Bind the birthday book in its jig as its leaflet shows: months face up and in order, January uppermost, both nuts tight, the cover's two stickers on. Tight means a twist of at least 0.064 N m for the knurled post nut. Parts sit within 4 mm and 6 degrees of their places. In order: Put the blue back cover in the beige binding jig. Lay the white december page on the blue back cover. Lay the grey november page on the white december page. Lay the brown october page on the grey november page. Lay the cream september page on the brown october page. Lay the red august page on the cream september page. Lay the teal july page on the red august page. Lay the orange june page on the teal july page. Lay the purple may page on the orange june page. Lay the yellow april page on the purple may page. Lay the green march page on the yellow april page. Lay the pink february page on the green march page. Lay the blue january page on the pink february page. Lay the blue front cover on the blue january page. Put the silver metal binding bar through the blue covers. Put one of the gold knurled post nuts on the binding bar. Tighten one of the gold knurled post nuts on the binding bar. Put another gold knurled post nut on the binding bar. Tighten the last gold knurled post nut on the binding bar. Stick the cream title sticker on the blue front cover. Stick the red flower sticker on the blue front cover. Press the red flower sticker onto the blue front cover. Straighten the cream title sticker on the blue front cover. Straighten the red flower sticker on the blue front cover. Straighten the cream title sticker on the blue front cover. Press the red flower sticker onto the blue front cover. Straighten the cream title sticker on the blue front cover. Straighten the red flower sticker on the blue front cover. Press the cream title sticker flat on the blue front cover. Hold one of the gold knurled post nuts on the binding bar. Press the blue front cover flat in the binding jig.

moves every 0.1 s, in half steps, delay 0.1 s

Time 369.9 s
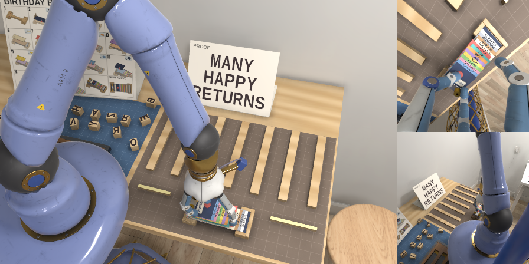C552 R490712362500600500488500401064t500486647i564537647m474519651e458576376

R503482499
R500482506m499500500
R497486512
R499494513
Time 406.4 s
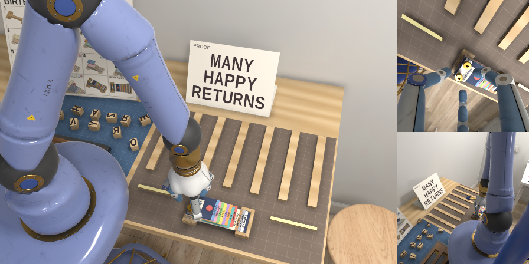C552 R482709363500600500596500471051t500466647i527515647m469518647e453570364

hold
Ri496497500
Ri495497500
hold
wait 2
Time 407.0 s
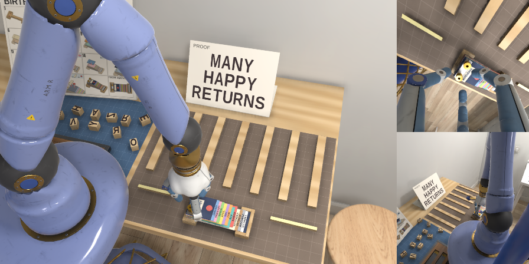C552 R482709363500600500596500471048t500466647i523513647m469518647e453570364

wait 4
R500508504500504500500
R501518507
R501520507500502500500
R501516503
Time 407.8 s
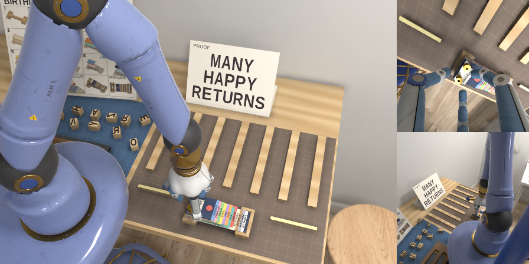C552 R482711364500600500595500469048t500466647i523513646m469518647e455571365

R500512500
R500508500
R500504500
Ri501501501
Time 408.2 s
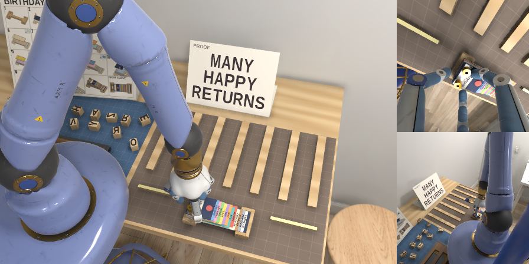C552 R482714364500600500595500469048t500466647i523513646m469518647e458573365

Ri502502502
hold
Ri503503502
hold
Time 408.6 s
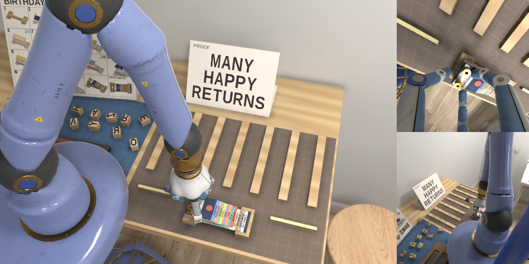C552 R482714364500600500595500469049t500466647i523514647m469518647e458573364

Ri501500500
R500502500
hold
hold
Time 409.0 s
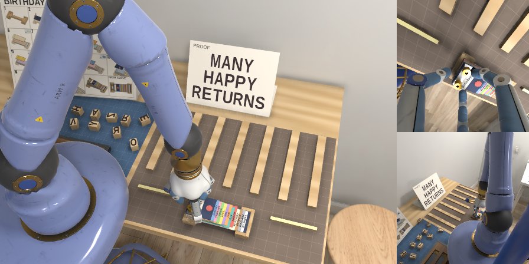C552 R482714364500600500595500469049t500466647i523514647m469518647e458573364

hold
hold
Rm505497500
Rm504498501
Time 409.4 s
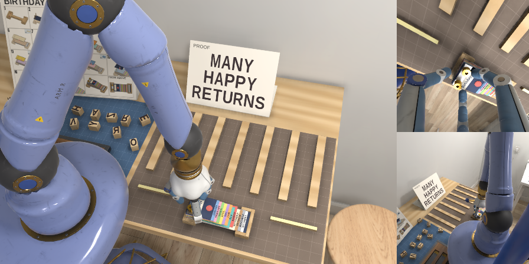C552 R482714364500600500595500469049t500466647i523514647m469518647e458573364

Ri501500500
Rm504498501
hold
Rm504498501
hold
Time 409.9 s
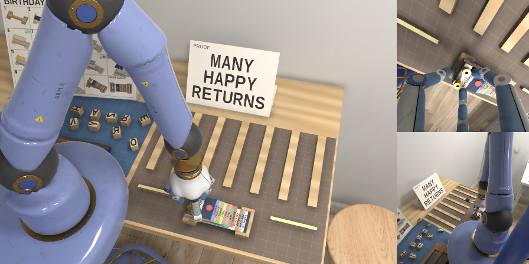C552 R482714364500600500595500469047t500466647i525513647m473516648e458573365

Rm504498501
hold
Rm503499500
hold
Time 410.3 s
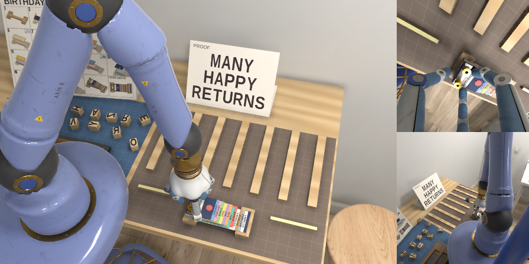C552 R482714364500600500595500469046t500466647i525513647m473516649e458573365

hold
hold
R503502503
hold
R503502503
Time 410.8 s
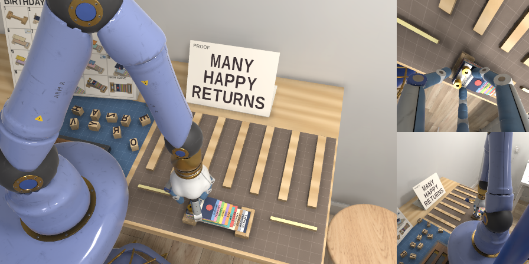C552 R483714364500600499595500469046t500466647i525514647m473515649e458573365

R505502504
hold
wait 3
R499502502
R497502501
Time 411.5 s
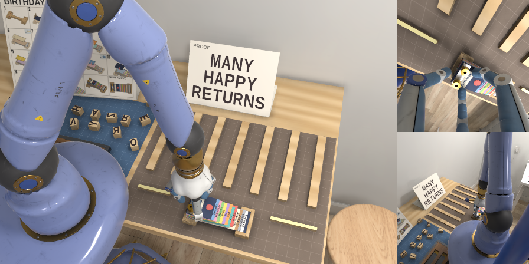C552 R483714364500600499595500469046t500466647i525514647m472514649e458573366

R497502501
R497500501
hold
hold
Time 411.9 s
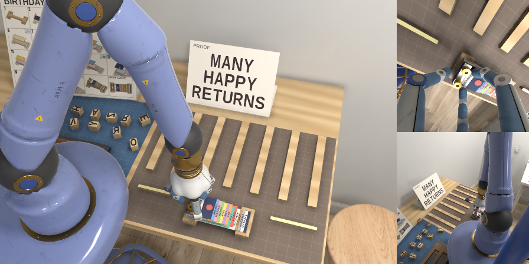C552 R482713364500600499595500469046t500466647i525514647m473516649e458573365

hold
hold
R499500502
hold
Rm503499500
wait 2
Rm502499500
hold
R502500501
hold
R499500502
R499500502
hold
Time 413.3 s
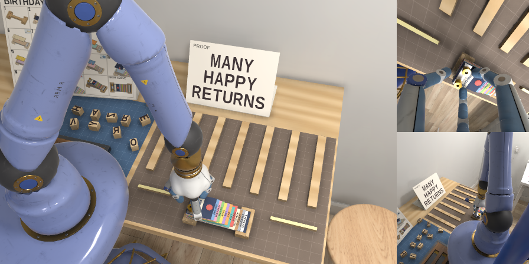C552 R482713364500600500595500469047t500466647i525514647m473516650e458573365

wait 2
R502500501
R504500500
hold
R504500500
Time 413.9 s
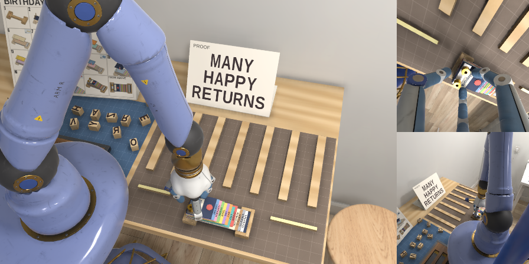C552 R483713364500600500595500469047t500466647i525514647m473516650e458573365

hold
Rm502500500
Rm502499500
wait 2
Ri501501500m497503499
hold
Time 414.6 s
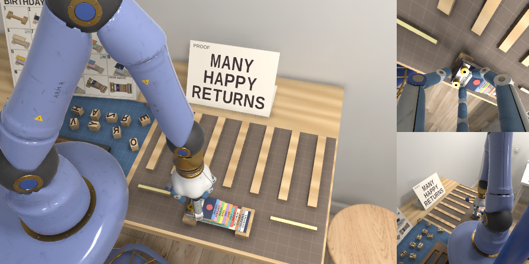C552 R483713364500600500595500469046t500466647i525514647m473515650e458573365

Rm498504499
Rm497503499
Rm498501499
Rm499499499
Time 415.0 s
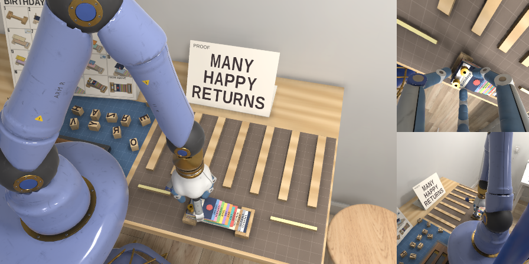C552 R483713364500600500595500469049t500466647i526514647m471518649e458573365

Rm501498499
Rm501499499
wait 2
R498500499
R494500498500498500500
R493500497
R494500498
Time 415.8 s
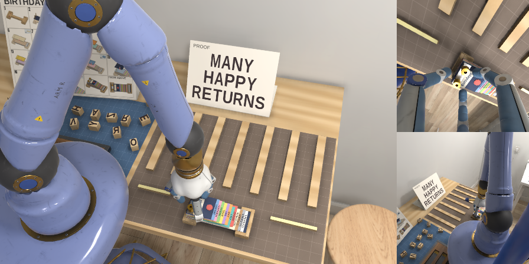C552 R483713364500600500595500469049t500466647i526515647m471517647e458573365

hold
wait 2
Rm505497500
hold
hold
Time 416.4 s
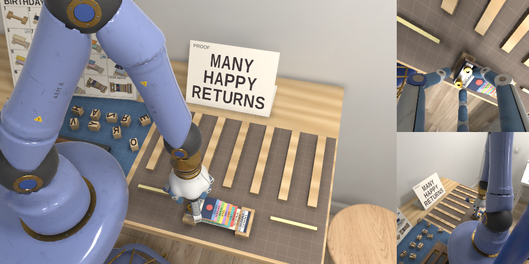C552 R482713364500600500595500470049t500466647i526515647m471517647e458573364

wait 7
R500502500
R499502502
Ri501501500
R501500503
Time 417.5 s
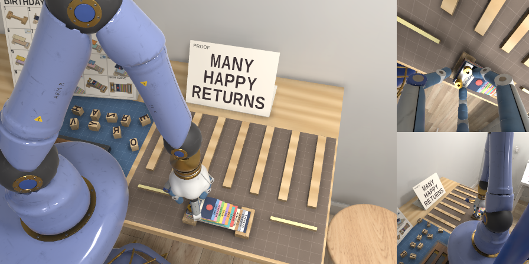C552 R482713364500600500595500470045t500466647i525515647m476514647e458573364

R500500504i502502500
R500502504i502501500m500500499
R501500503i501500500
R503500503i499499500
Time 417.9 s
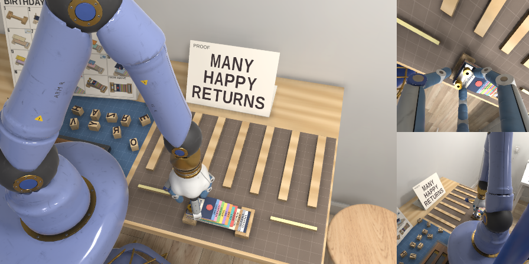C552 R482713365500600500595500470047t500466647i527516647m475514646e458573365

R503500503
R501500503m500500501
R501500503
hold
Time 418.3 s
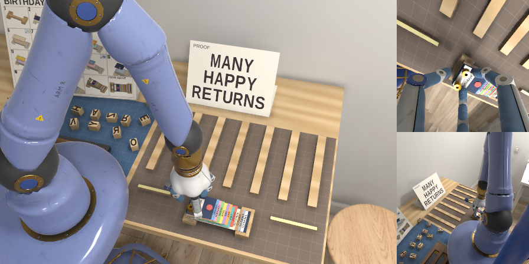C552 R482714365500600500595500470046t500466647i526515647m475514646e458573366

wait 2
R498500499
R499498497m501501500
R498498495m501501500
R499500493m501500500
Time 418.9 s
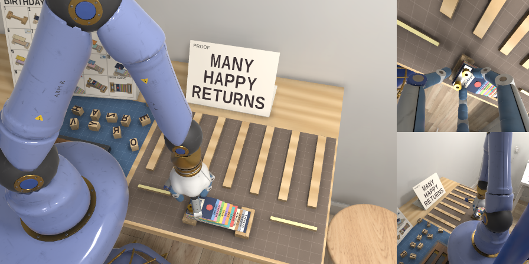C552 R482713365500600500595500470046t500466647i526515647m476514647e457573366

R499500493m500499500
R498500495
R499502497
R498504499
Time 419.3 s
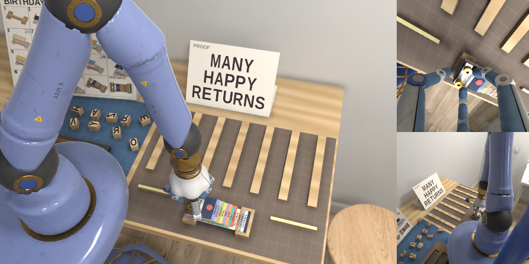C552 R482713364500600500595500470045t500466647i526515647m476514647e458573364

hold
Rm499501500
R499502502
R501502503i500501500m498501500
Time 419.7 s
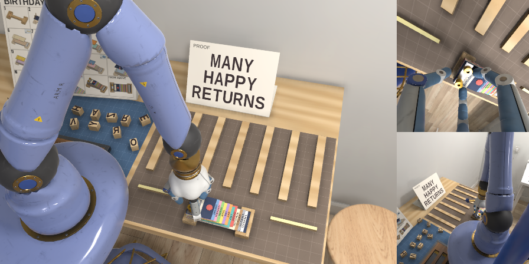C552 R482713364500600500595500470046t500466647i526515646m476514646e458573364

R501502503
R500502504i502501501m499501501
Rm500501501
R500502504
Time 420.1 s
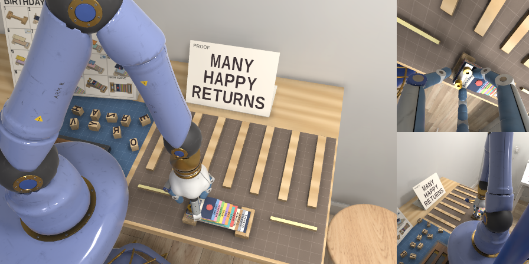C552 R482714364500600500595500470047t500466647i526516647m474514646e458573365

R502502505i500499500m503499500
Rm505499500
R502502505
hold
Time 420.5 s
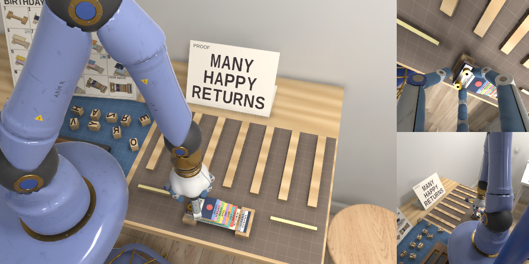C552 R482713365500600500595500470046t500466647i527515647m475514647e458573366

hold
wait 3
R503500499m501500500
R503498499
R501494498
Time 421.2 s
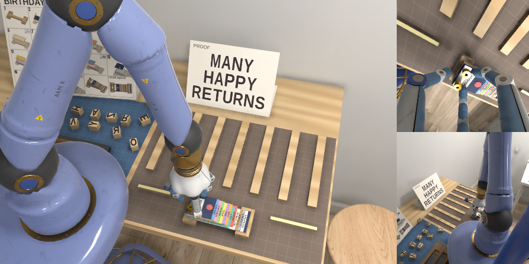C552 R482713365500600500595500470044t500466647i527515647m478513646e458573366

R502490496
R502486496
R500480496
R500476496
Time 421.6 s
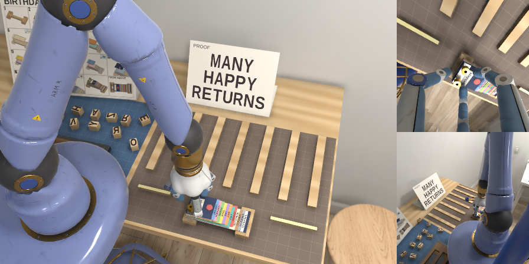C552 R483712365500600500595500470044t500466647i527515647m478514646e456572365

R500484496
hold
hold
R500498489500490500500t500503500i496498500m502498500
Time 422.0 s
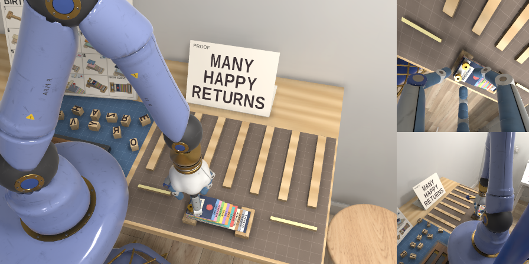C552 R483708364500600500595500470044t500466647i527515647m478514646e452570364

R500496478500478500500t500509500i492496500m506495500
R500496474500466500500t500512500i488494500m508494500
R500500474500460500500t500512500i489494499m504497500
R499502471500458500500t500511500i494497499m504498500
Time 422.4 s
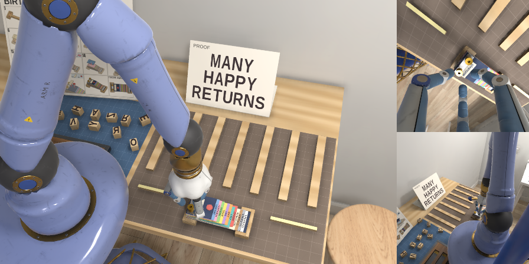C552 R483708361500600500598500481034t500472647i522513647m482511647e453569361

R499502471500458500500t500505500i497498500
R499500476500464500500t500501499i497498499m503499499
R499500480500474500500t500505497i492495496m508495496
R499502487500486500500t500502500i500499500m500499500
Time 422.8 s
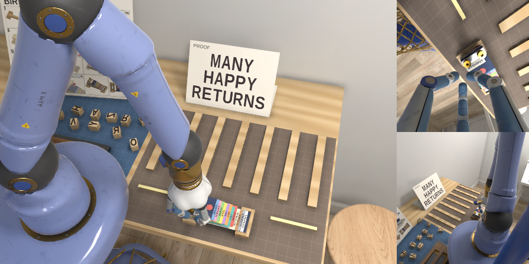C552 R483708355500600500599500513016t500483647i514508647m486508647e454569355

R499502493i502501501m498501501
hold
R501498498
hold
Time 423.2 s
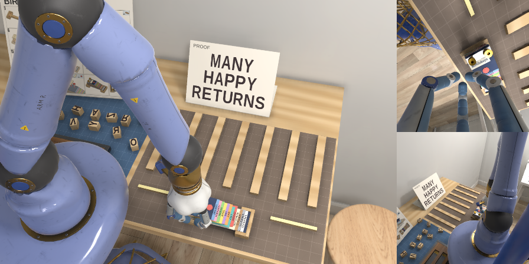C552 R483708352500600500597500522012t500485646i512507646m488507646e454569353

hold
hold
R500510500
R500520500
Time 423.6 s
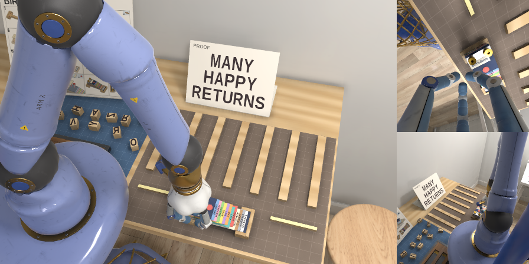C552 R483708352500600500598500522014t500485647i513507646m487507646e454569353

R500520500
R500518500
R500514500
R500510500
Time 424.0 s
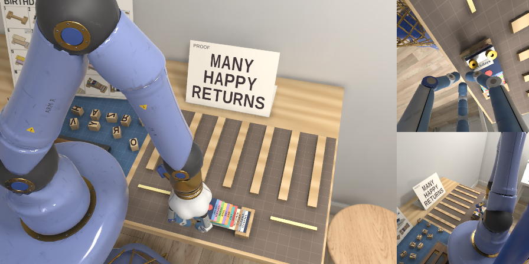C552 R483713352500600500598500522014t500485647i513507646m487507646e458572353

R499506502
hold
R501500503
R501500503
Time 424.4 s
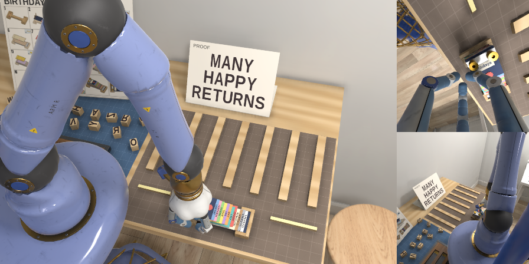C552 R483714352500600500598500522014t500485647i513507646m487507646e460573353

R500500504
R502500505
R502500505
hold
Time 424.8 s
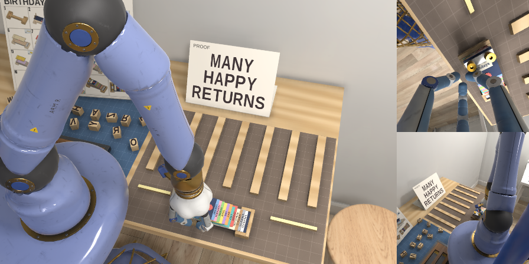C552 R483714353500600500598500522014t500485647i513507646m487507646e460573354

R501500503
R501500503
hold
Ri502501501
Ri502502501
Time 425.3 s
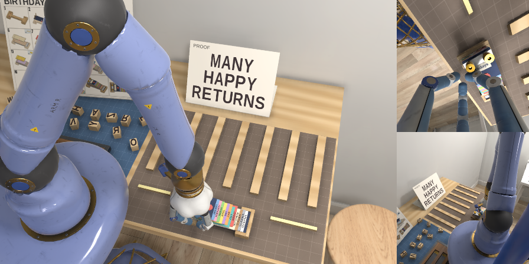C552 R483714354500600500598500522013t500485647i512507646m487507646e460573354

hold
Ri503502502
R499500497
R499500493
R497500490
R497502492
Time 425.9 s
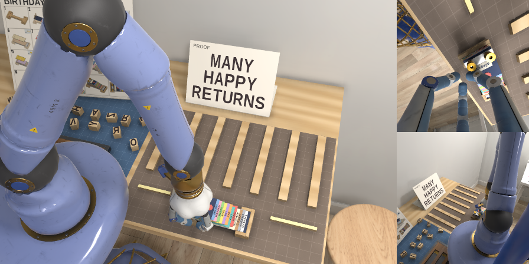C552 R483714353500600500598500522015t500485647i514508647m487507646e460573353

R498504495
hold
R501500503i500500499
R500500504
